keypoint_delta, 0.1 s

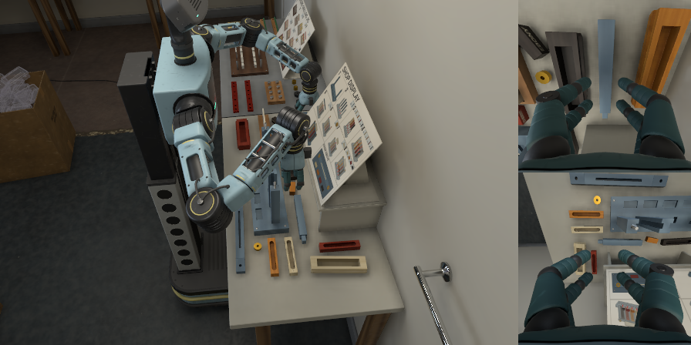R 62 868 776, 0 100 0, -9 0 100, 36, tips 19 -26 131, 19 26 131, -19 26 131, -19 -26 131. L 172 1096 1353, 0 100 0, 100 0 9, 35, tips 19 26 131, 19 -26 131, -19 -26 131, -19 26 131. Base. Camera 1180, -3 73 68, 100 4 0

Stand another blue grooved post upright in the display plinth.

R500500500501500496500500505t500500500i500500500m500500500r500499500 L503527501493500498502499499t500500500i500500500m500500500r500500500 B500500500
